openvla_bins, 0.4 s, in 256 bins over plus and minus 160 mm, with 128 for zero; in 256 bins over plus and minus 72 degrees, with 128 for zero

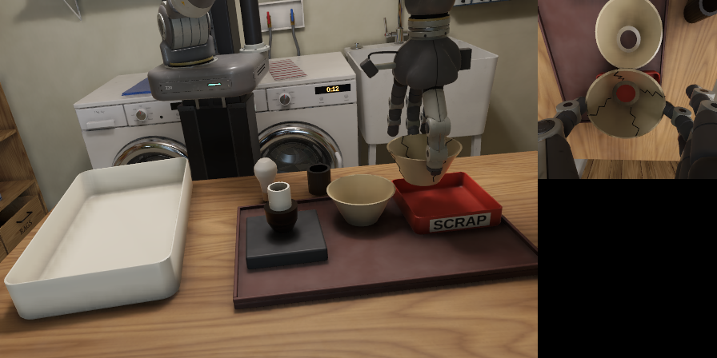R 260 -60 748, 10 90 43, 5 -43 90, 109, tips 0 -71 176, 30 96 176, 0 61 178, -30 95 177. Camera 440, -11 -90 -42

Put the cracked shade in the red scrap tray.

154 138 139 128 128 128 157 128 128 128 128 128 128 128 128 128 128 128 128
